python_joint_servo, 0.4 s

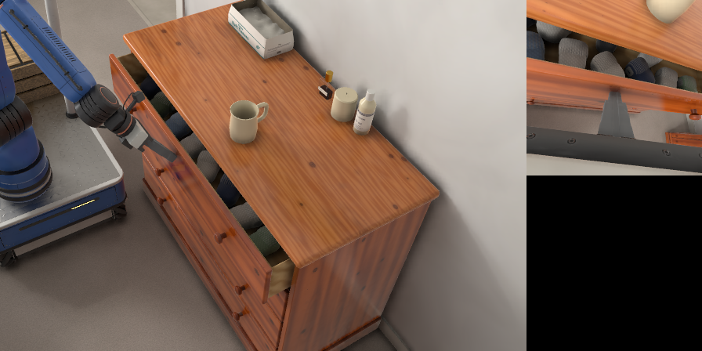R joints -22 1 122 51 35 75, 799 279 117, 28 60 -75, 96 -9 28, 0. Camera 1911 -227 1427, -53 40 -75, 54 84 7
arm.servo_j([-0.389, 0.017, 2.128, 0.888, 0.619, 1.302])
arm.gripper.move(0.000)

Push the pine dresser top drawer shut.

arm.servo_j([-0.471, 0.058, 2.088, 0.915, 0.596, 1.343])
